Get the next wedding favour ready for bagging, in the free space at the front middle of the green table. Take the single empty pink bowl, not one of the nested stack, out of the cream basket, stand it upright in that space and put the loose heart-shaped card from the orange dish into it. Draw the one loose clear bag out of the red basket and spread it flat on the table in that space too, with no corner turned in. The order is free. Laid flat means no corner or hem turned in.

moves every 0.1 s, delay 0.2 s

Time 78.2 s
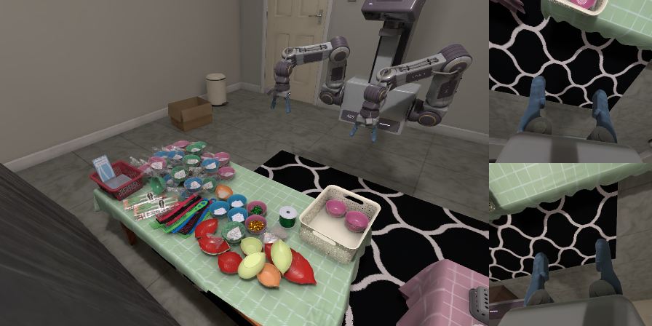C534 R547615530500600500422500563072e606550539 L625625475500600500422500563072e684549474

hold
R500498500 L500498500
R500492500e500492500 L500491500e500492500
R500483500e500483500 L500482500e500483500
R500473500e500474501 L500473500e501475501
R500467500e500470503 L500468500e501471502
R500466500e500470503 L500467500e501470502
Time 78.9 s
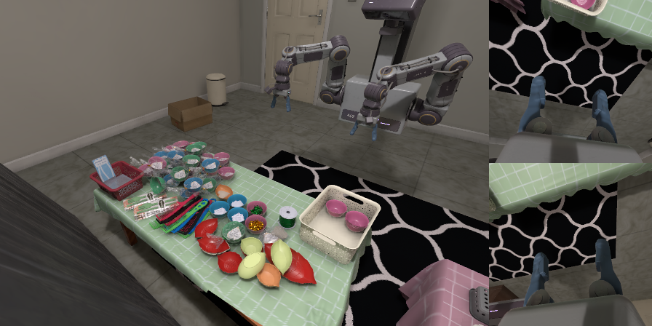C534 R547612530500600500422500563072e606548539 L625623476500600500422500563072e684547474

R500469500e500471501 L500469500e500471501
R500471500e500471500 L500471500e500471500
R500472500e500471500 L500472500e500471500
R500472500e500471500 L500472500e500471500
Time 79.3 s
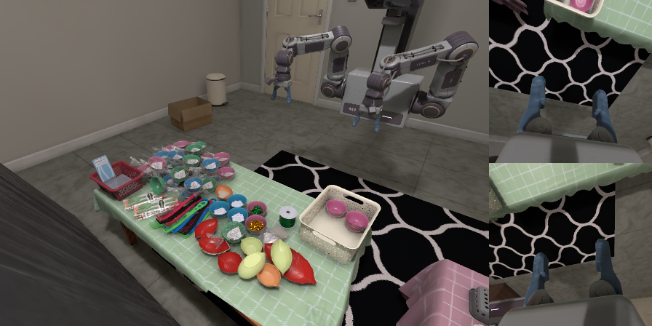C534 R547602530500600500422500563072e606539540 L625613476500600500422500563072e685538475

R500475500e500472498 L500475500e499472499
R500482500e499477496 L500482500e498477497
hold
hold
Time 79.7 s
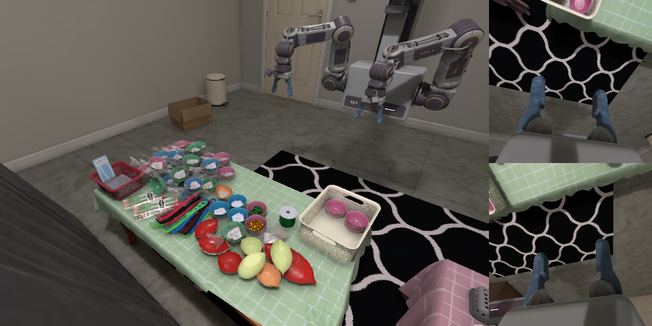C534 R547594530500600500422500563072e606530540 L625604476500600500422500563072e685529475

hold
hold
R500499500
hold
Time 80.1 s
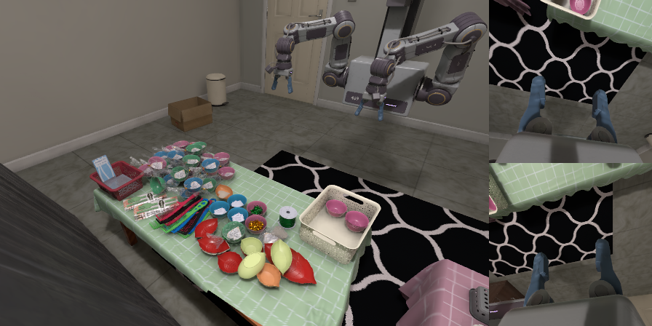C534 R547591530500600500422500563072e606526539 L625602475500600500422500563072e684526474

hold
B500499501
B501494504
B502487508
B502480512
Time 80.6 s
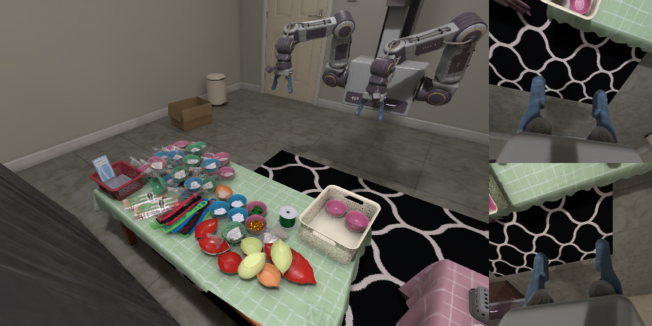C534 R547591529500600500422500563072e606526539 L625602475500600500422500563072e684526474

B503474516
B504467520
B505461524
B506456527
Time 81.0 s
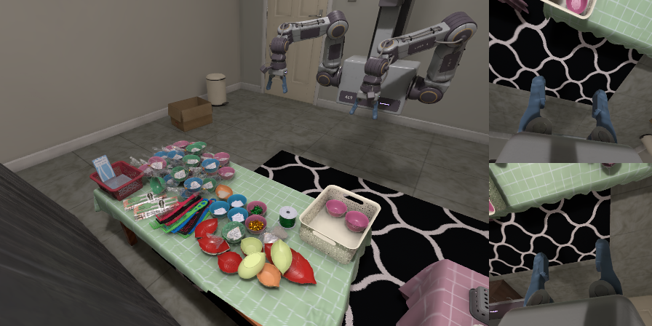C534 R539591530500600500420500560072e599526541 L620602479500600500420500560072e680526479

B507451530
B508446534
B509441537
B509437539
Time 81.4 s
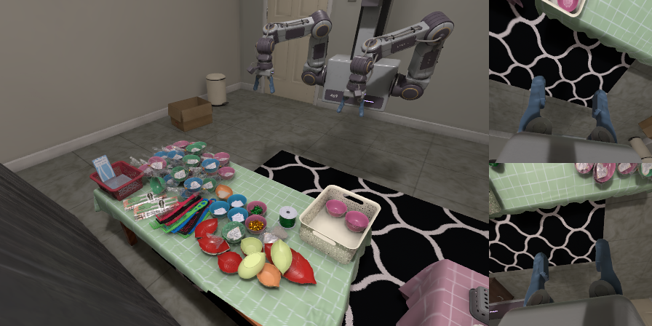C534 R524591529500600500415500553072e583526545 L608602485500600500415500553072e669526489

B509434540
B510432542
B511430544
B512428545
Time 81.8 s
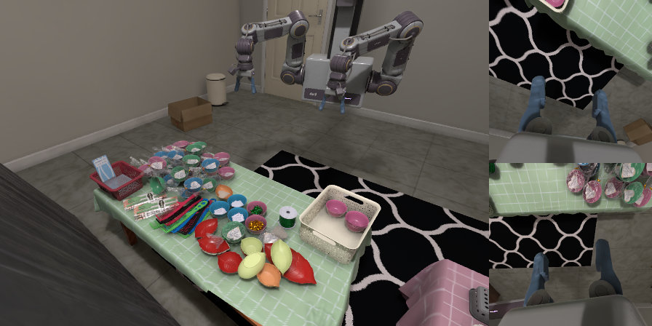C534 R502591526500600500409500543072e560526549 L591602492500600500409500543072e651526503

B511427545
B511427545
B511427545
B511428545
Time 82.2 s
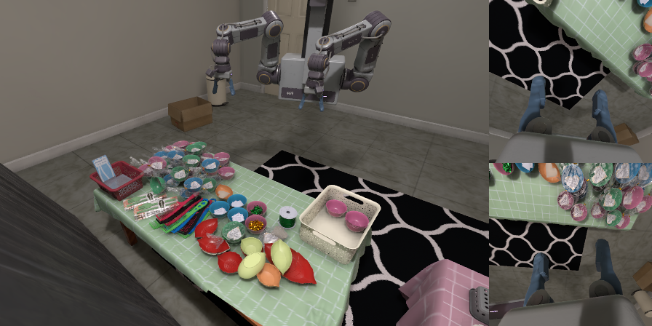C534 R478591519500600500405500530072e533526549 L571602498500600500405500530072e629526516

B511430544
B511432542
B510435540
B509439539
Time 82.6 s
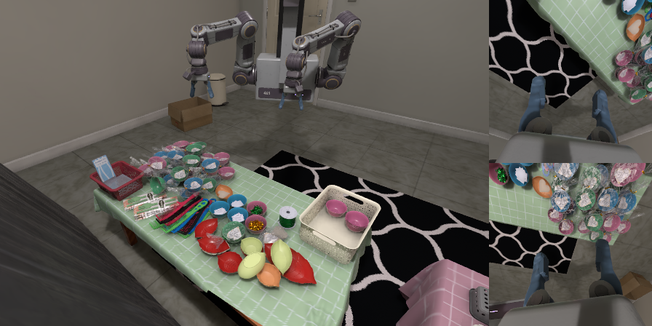C534 R456591509500600500401500517072e506526547 L550602500500600500401500517072e606526527

B508443536
B508447533
B507451530
B506457527
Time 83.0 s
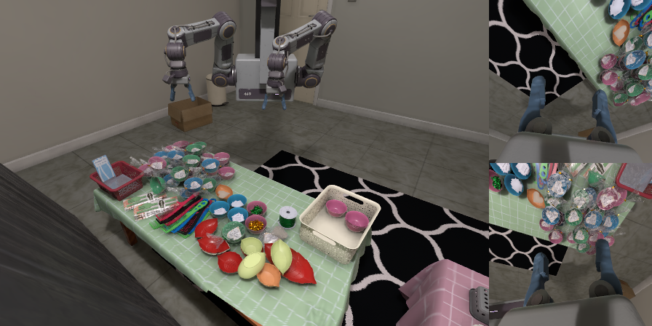C534 R438591499500600500400500506072e483526541 L533602500500600500400500506072e584526533

B505463523
B504469519
B503475516
B502481512
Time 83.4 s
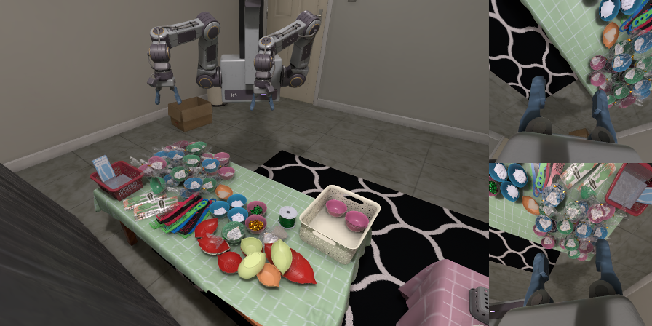C534 R426591490500600500400500498072e467526536 L521602499500600500400500498072e569526536

B501488507
hold
hold
hold
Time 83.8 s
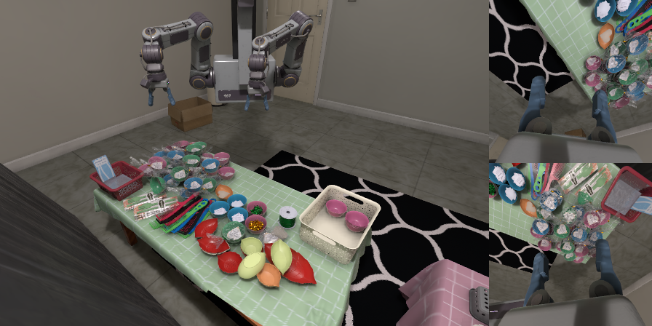C534 R422591487500600500400500495072e460526533 L516602499500600500400500495072e562526537

hold
hold
R497503500499503500500
R494506500498506499497
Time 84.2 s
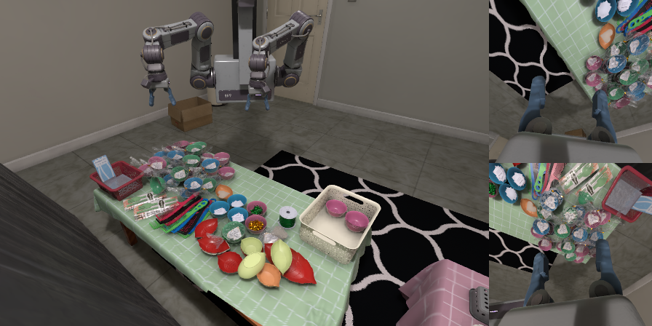C534 R422591487500600500400500495072e460526533 L517602499500600500400500495072e562526537

R490511500496511498500
R485515499495516497495
R481518499493520496500
R479520499492522496500
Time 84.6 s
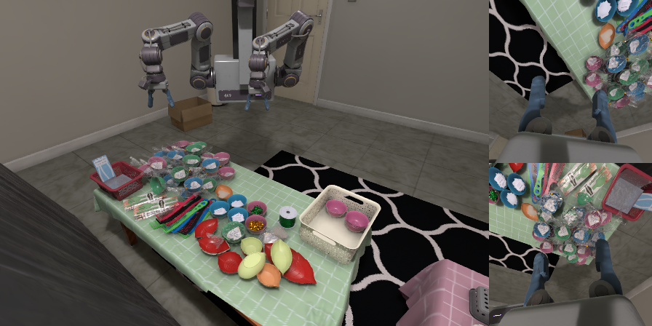C534 R420593487501600497400501502069e459526532 L517602499500600500400500495072e562526537

R478521499492523496497
R478521499492523496495
R478521499492524496500
R477521499492524496500
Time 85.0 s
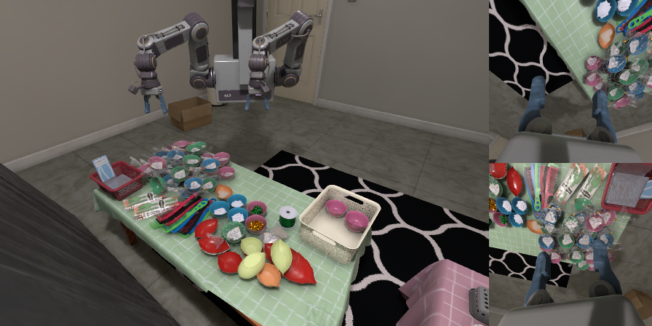C534 R414599487504599489404507525063e455526531 L517602499500600500400500495072e562526537

R477522499492524496500
R477522499492524496495
R477522499492524496500
R477521499491523496497
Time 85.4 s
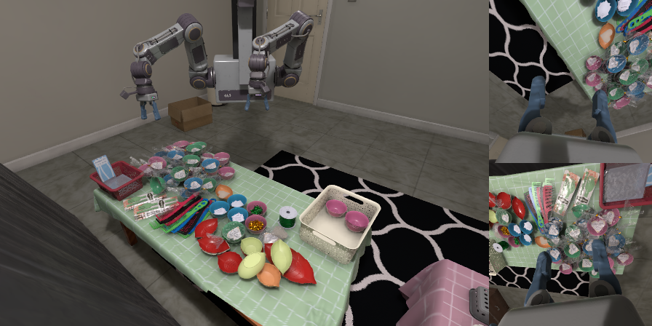C534 R407606486505598479414514548061e449527529 L517602499500600500400500495072e562526537

R477521499491523496500
R477521499492523496500
R477522499492524496500
R477522499492524496495
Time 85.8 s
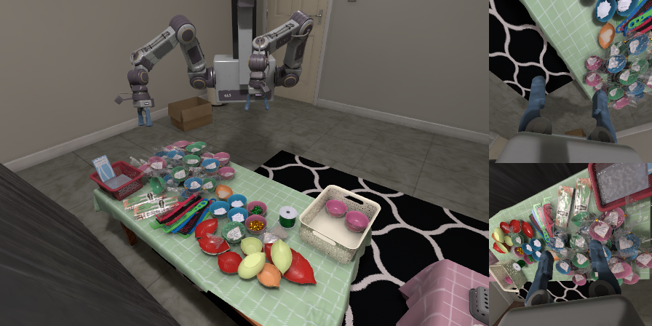C534 R400613486503595469429523566055e443528528 L517602499500600500400500495072e562526537

R477522499492524496500
R477521500492524496497
R477521500492524496500e479511494
R477521500491524496500
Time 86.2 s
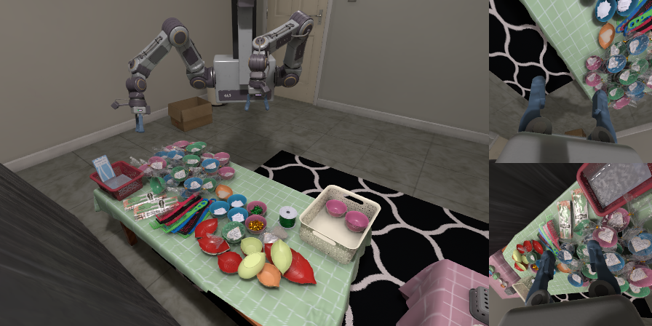C534 R392620485498592461449532580048e435530527 L517602499500600500400500495072e562526537

R477521499491524496500
R477521499491523496496
R477521499492523496500
R476521500492524496497
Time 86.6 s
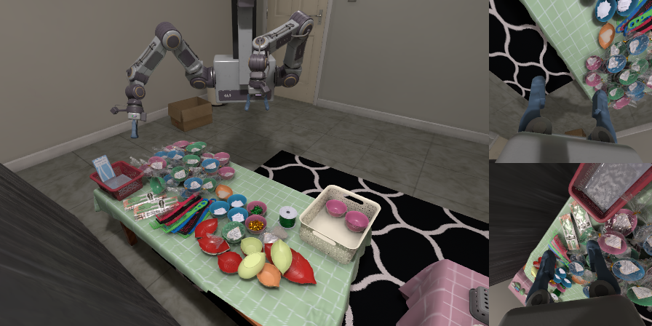C534 R385627485492589454473542587046e428534525 L517602499500600500400500495072e562526537

R476521500492524496500
R476521500491524496500
R476522500492524496500
R476522500492524496495
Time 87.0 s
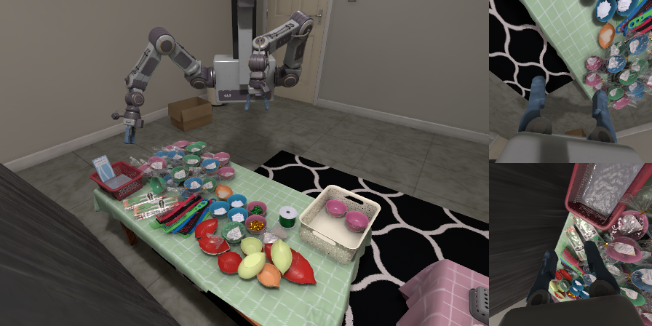C534 R378633485483585450497550586041e421538525 L517602499500600500400500495072e562526537

R476521500492524496500
R476521500491523496497
R476521499491523496500
R475522498492523496500
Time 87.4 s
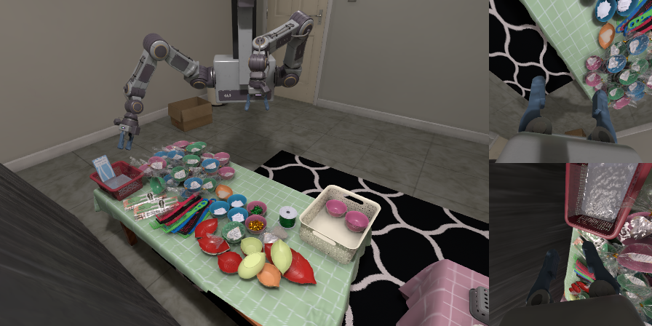C534 R370640485474582448521557579034e415543524 L517602499500600500400500495072e562526537

R470524494493520496500
R465527490495516497500
R461529484
R459528481
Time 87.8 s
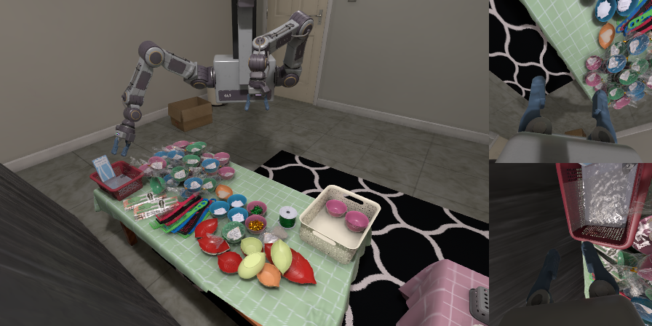C534 R362647485465579449541562567034e409550524 L517602499500600500400500495072e562526537

R464523482499502500500
R472517487
R483510492
R491505496
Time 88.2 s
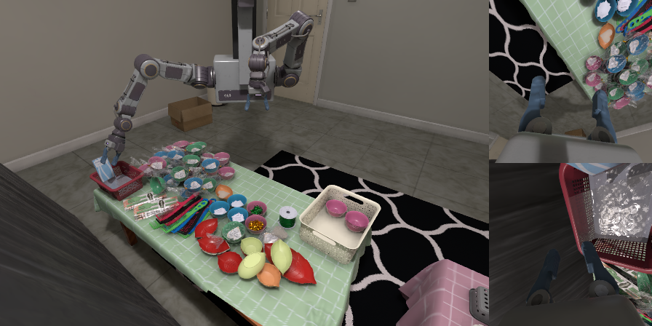C534 R350656479463578450546562563034e401562523 L517602499500600500400500495072e562526537

hold
hold
R500500499
hold
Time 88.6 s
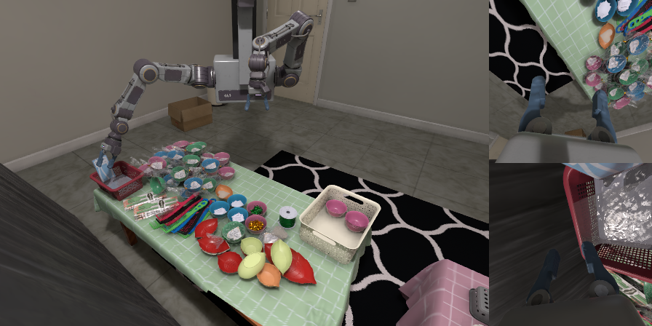C534 R347658478463578449546563563034e399566523 L517602499500600500400500495072e562526537

hold
hold
R501500499
hold
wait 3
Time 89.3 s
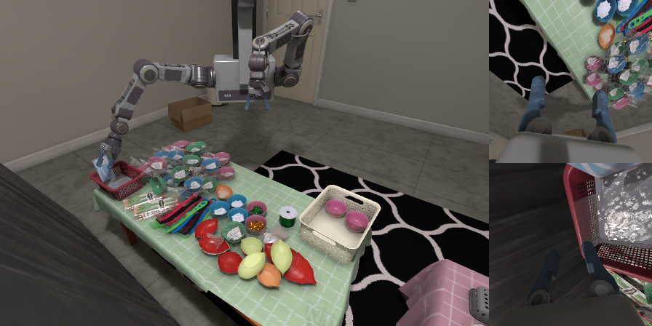C534 R347658478463578449546563563034e399567523 L517602499500600500400500495072e562526537

R499507496498500501500
R497515492497500502500
R495524486495499504500
R494530483494499505500
R494529484494500505500
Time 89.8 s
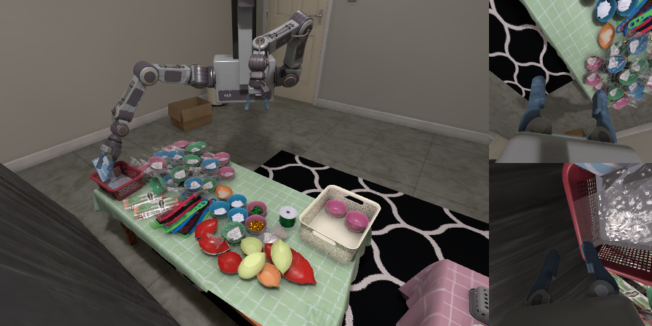C534 R346660476462577448545564562034e399569523 L517602499500600500400500495072e562526537

R495524488495500504500
R497515493496500502500
hold
hold
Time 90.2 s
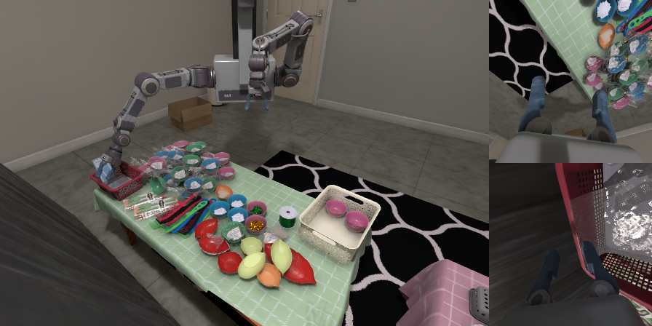C534 R345669471459572444542570558034e398580522 L517602499500600500400500495072e562526537

hold
hold
hold
R499509499
R498518498
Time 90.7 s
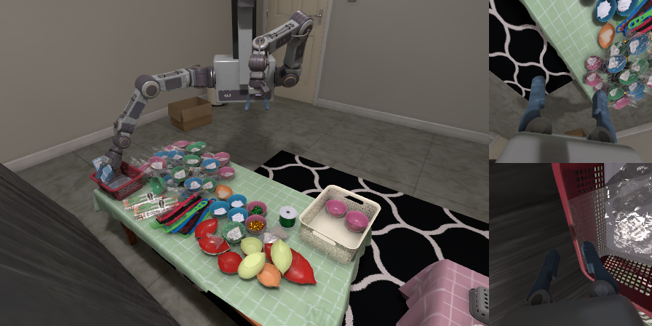C534 R344670471459571442541571557034e398582522 L517602499500600500400500495072e562526537

R497524497
R497524497
R497517497
R497509496
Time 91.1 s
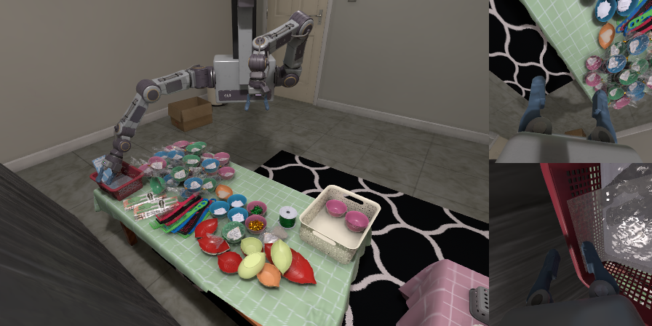C534 R344675470459571442541571557034e398587522 L517602499500600500400500495072e562526537

R497499496
R498493497
R498488497
R498487498
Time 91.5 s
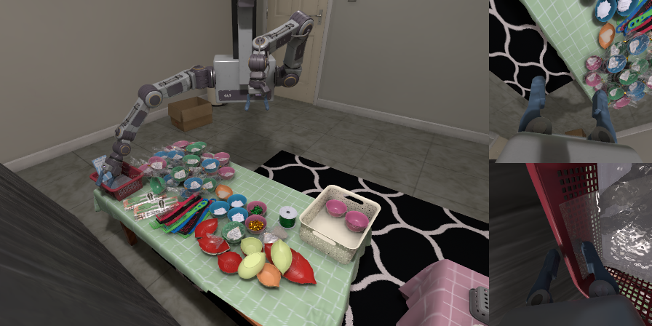C534 R343678469459571442541571557034e399593522 L517602499500600500400500495072e562526537

R498490498
hold
hold
R500499499500500500466
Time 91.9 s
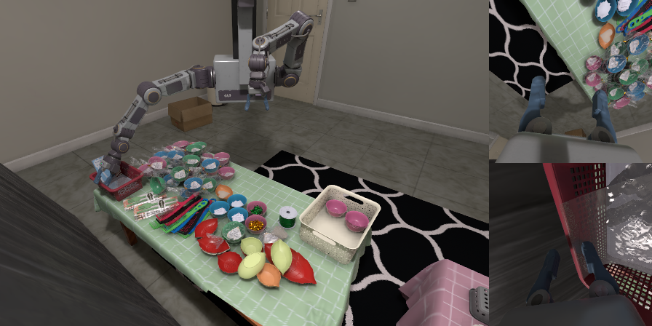C534 R342674468459571442541571557034e398590522 L517602499500600500400500495072e562526537

hold
hold
hold
R500500500
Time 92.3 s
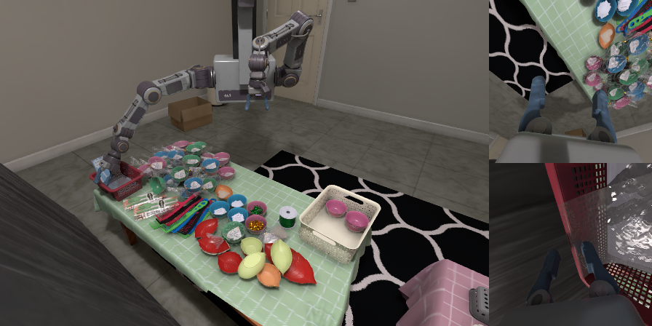C534 R342674468459571442541571557030e398589522 L517602499500600500400500495072e562526537

hold
hold
hold
hold
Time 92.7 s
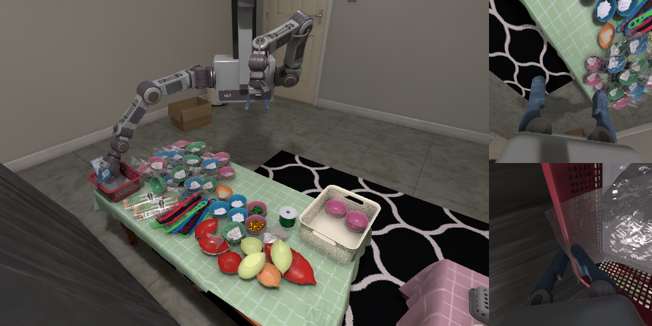C534 R342674468459571442541571557001e398589522 L517602499500600500400500495072e562526537

hold
hold
hold
hold
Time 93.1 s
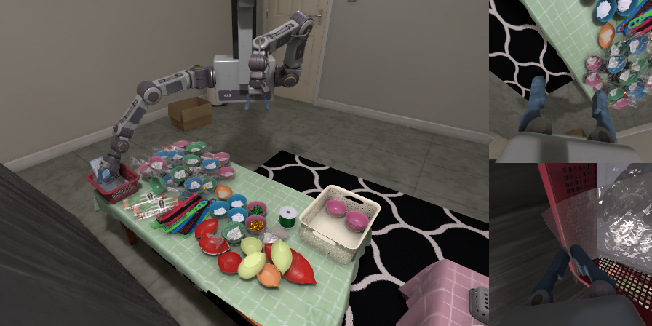C534 R342674468459571442541571557001e398589522 L517602499500600500400500495072e562526537

hold
hold
hold
hold
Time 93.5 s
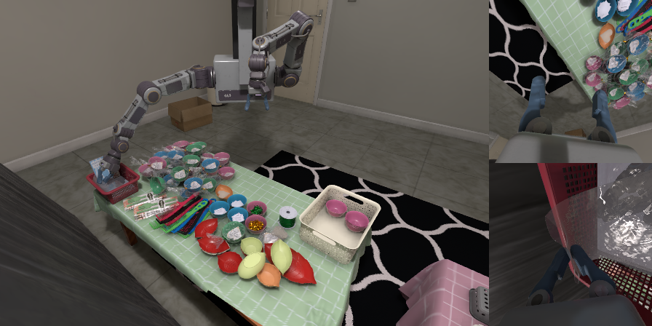C534 R342674468459571442541571557001e398589522 L517602499500600500400500495072e562526537

hold
hold
hold
hold
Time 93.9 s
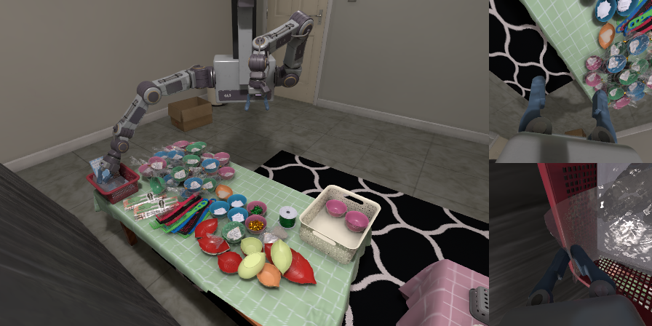C534 R342674468459571442541571557001e398589522 L517602499500600500400500495072e562526537

hold
hold
R501495501503500499500 L504504499500503501500
R501490503506500497500 L508509499501507501494
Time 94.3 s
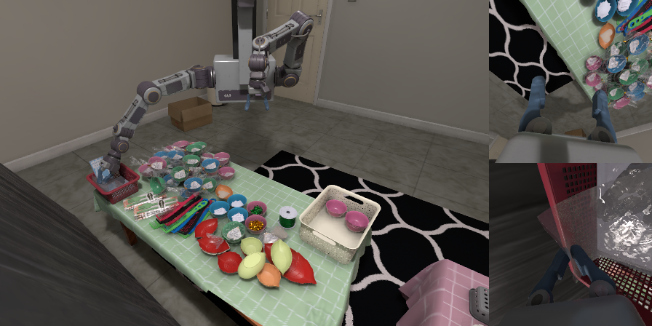C534 R342674468459571442541571557001e398589522 L517602499500600500400500495072e562526537

R502484504509500494500e501478497 L516515497502512502500
R502480506510500493500e502475497 L522521496502517503489e509503497
R503476507511500492500 L527525495502521504500e519506492
R503472509512501492500 L529528495503524504495
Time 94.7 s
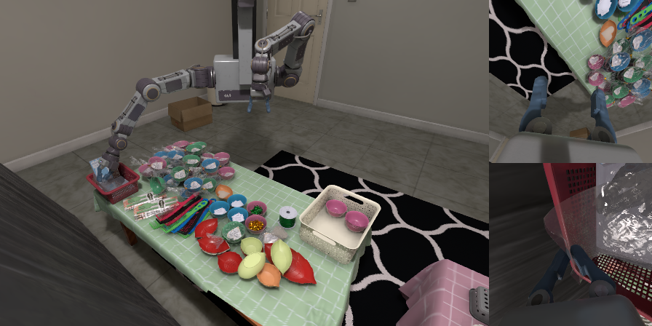C534 R343671469462575447544566561001e398586521 L519605498499600501400499503063e563526536

R504464510511501493500 L531530495503525505500
R505454512510500493500 L531531495503525504494
R506444514509500494500 L532531495503525504500
R506436516509500494500 L531531495503525504495
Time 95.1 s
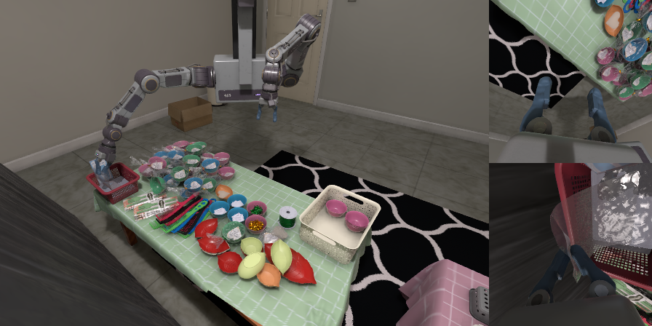C534 R344662472468584456549555568001e399576521 L528613496495600505404493528055e569528533

R508432517509500494500 L532531495503525505500
R511433517509500494500 L532531495503526505495
R519441515508497494500 L532531495502526505500
R529452512506493495500 L532531495502526504494
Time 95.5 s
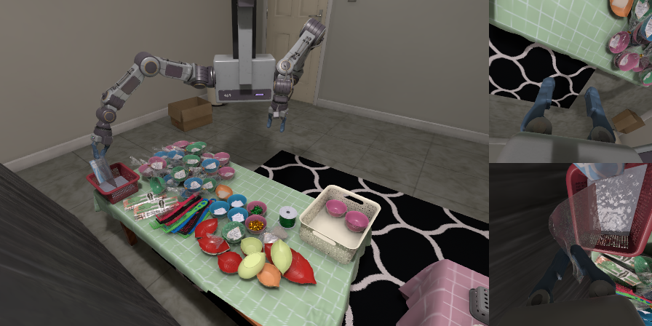C534 R346642476473589463552545573001e402559524 L538623495492599511416487552046e573532529

R544467508503486497500 L532530495502525504500
R556481504501480498500e531467504 L533530495503525504494
R566491502500477499500e533471501 L533530495503525504500
R571496501499475499500 L533531495503525504495
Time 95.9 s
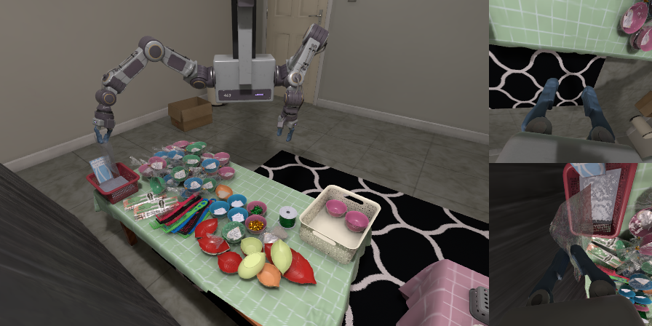C534 R356628480480592466547539579001e408545528 L548633493490598516434482573035e576536525

R573498500499474499500 L531529495502524504500
R574499500499474499500 L528527496502522504500
R574499499499474499500 L523521497501518503500
R575500500499474499500 L517516498501514502500
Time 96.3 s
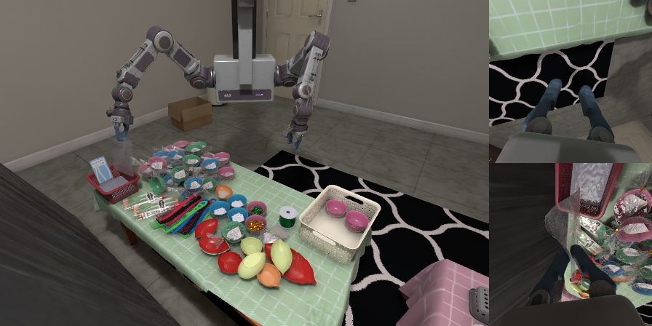C534 R377626480490592461525540588001e418537528 L558642491491597522456476587028e577542520

R575500500498474499500
R575500500498474499500 L505505499
R575500500498474499500
R575500500499474499500
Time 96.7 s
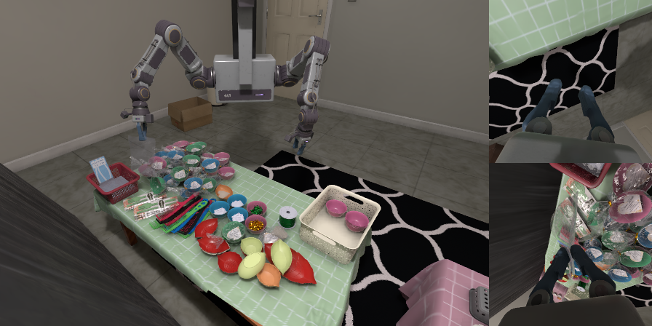C534 R400626479501591458500542591001e428531529 L563647490492597525470474592028e576546517

R575500501499473499500
R575500501499473499500e533495499
R574499501498473499500
R574499501498474499500
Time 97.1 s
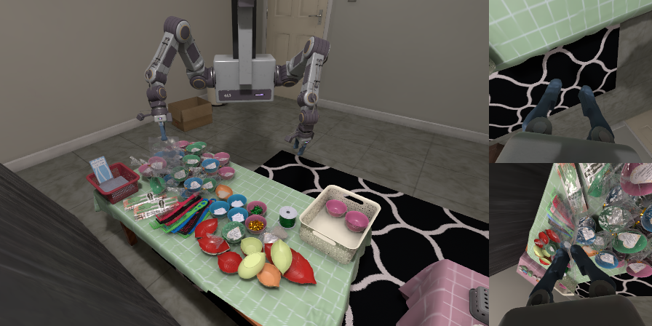C534 R423626479513590459476543587001e437528529 L563647490492597525471474592028e576546517

R574501502498474499500
R573502503498474499500
R572504506498474499500
R570506509498474499500
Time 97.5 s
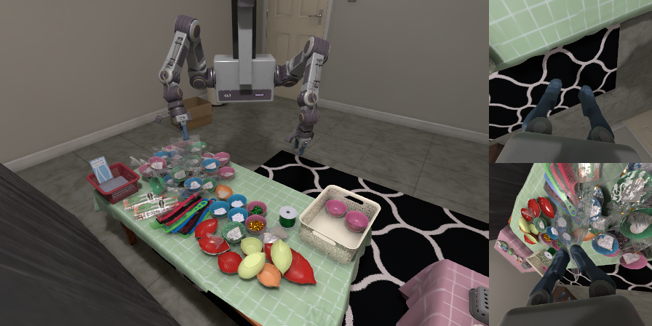C534 R445626478524589462453545576001e447527529 L563647490492597525470474592028e576546517

R569509512499474499500
R567512514499474499500
R565515517500474499500e518509492
R563518519500474498500e509510489
